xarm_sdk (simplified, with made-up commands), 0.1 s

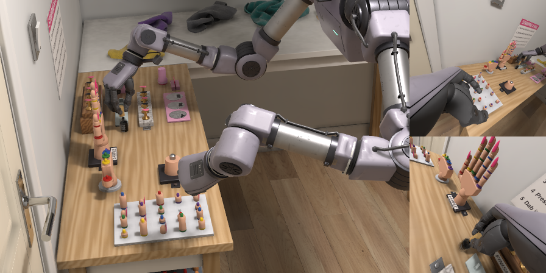R 619 -279 76, 2 2 -100, 84 53 3, 6, tips 16 36 124, 21 58 125, 5 58 125, -12 43 56, -28 40 51. L 441 311 182, -29 -67 -69, -96 25 16, 23, tips 15 -20 125, 23 -73 125, 5 -43 74, -11 -40 66, -27 -38 59. Base. Camera 565 1565 949, -9 -88 -47, -99 13 -5
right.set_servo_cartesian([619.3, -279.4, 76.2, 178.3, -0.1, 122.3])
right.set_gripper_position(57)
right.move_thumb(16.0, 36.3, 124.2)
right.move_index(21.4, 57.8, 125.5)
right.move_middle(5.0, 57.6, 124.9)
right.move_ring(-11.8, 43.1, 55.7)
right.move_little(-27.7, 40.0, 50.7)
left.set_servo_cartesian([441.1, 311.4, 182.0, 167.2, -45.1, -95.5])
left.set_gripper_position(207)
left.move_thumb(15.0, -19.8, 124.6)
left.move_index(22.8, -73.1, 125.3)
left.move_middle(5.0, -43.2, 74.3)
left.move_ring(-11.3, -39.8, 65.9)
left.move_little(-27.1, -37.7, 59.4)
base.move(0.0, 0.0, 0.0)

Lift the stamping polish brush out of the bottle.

right.set_servo_cartesian([618.8, -279.0, 79.6, 178.3, -0.1, 121.3])
right.set_gripper_position(0)
right.move_thumb(16.9, 59.4, 115.0)
right.move_index(20.4, 44.3, 120.4)
right.move_middle(5.0, 47.3, 120.1)
right.move_ring(-11.6, 43.2, 55.8)
right.move_little(-27.4, 39.8, 51.1)
left.set_servo_cartesian([440.9, 311.4, 181.7, 167.2, -45.1, -95.5])
left.set_gripper_position(210)
left.move_thumb(14.3, -19.6, 123.8)
left.move_index(22.8, -73.5, 125.3)
left.move_middle(5.0, -43.2, 74.4)
left.move_ring(-11.3, -39.8, 66.0)
left.move_little(-27.4, -37.6, 59.1)
base.move(0.0, -0.1, 0.0)
